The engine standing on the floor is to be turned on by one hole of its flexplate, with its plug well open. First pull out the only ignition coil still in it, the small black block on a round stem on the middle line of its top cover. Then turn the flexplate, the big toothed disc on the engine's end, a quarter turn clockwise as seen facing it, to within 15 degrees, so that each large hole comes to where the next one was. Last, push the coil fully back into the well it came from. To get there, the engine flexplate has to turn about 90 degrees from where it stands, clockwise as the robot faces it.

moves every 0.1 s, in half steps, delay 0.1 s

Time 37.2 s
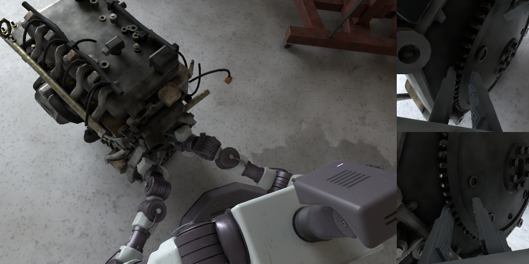C566 R494780365431560541532576444029e602751308 L478787347477565572577557473021e468735236

R500504503500500500500 L500504503500500500500
hold
L500504503502500497500
R499506504 L501504506
R499506504 L502504504
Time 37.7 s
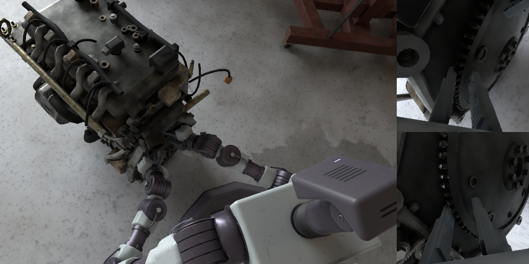C566 R495780365431561540533575443028e602752308 L478787347477566571577557472020e467734236

R500506503502502501508 L500504503501498498516
R499506502
R499506502502500501500
hold
hold
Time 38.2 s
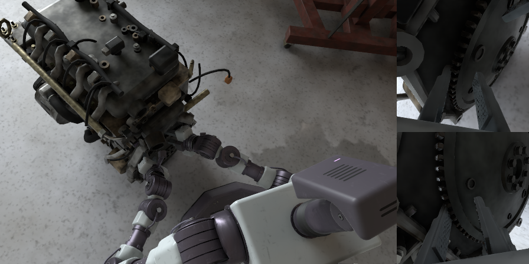C566 R494781365431561541533575443036e602751308 L479788347478567571578556472035e467735235

L493496502
R500496500
R506492499 L494490498
R511488496503500500500 L498488493504498501500
R513490490513502493500 L499490489516494499500
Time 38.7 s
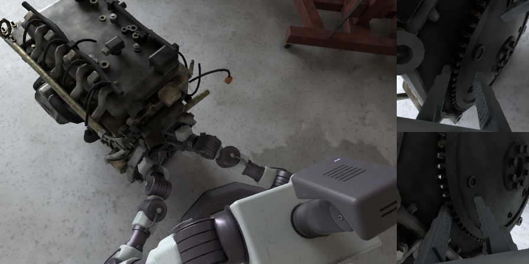C566 R495780365431560541532576443036e603752308 L478787347478566572578556472036e467734234

R509494485524504483500 L501496486528488499500
R498502486525504481500 L502504481537484498500
R488508493519504485500 L499504482537484498500
R480516502 L492510491531488496500
R481516508 L488516503521494493500
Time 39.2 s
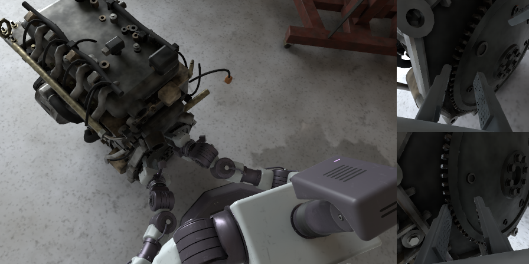C566 R494781363439560552540579454036e600750310 L478788344471547583581558495036e477738226

R488512509 L487520513512498494500
L491514518
L495510516
R496504502500500500500
hold
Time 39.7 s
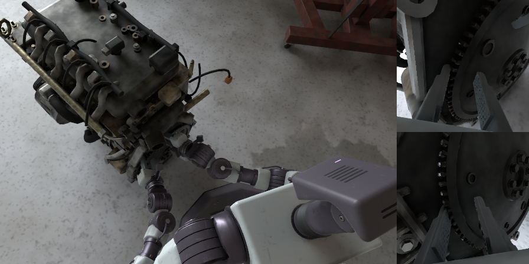C566 R493782364440561552540579454036e599750310 L476791346472543586583556499037e478739228

hold
R494506505500500500490 L499504507497500500490
R491508508500500500490 L497504510497500500490
R491508508500500500490 L499506512500500500490
L497506510500500500500
hold
